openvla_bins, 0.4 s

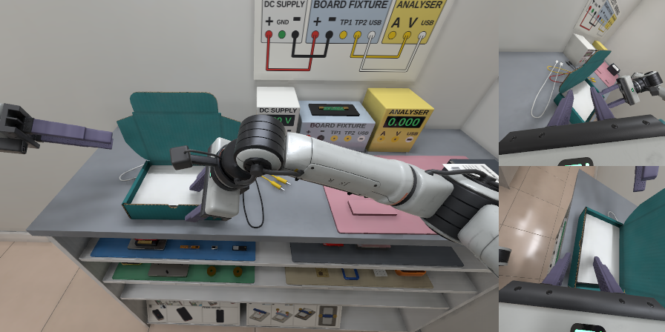R -118 78 484, -51 40 76, 1 -88 48, 58. L -304 -54 476, 87 11 48, 50 -14 -86, 42. Base. Camera 1282, 0 -75 -66

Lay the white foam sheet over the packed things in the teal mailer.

128 128 128 128 128 128 115 125 114 127 163 127 174 84 128 128 128
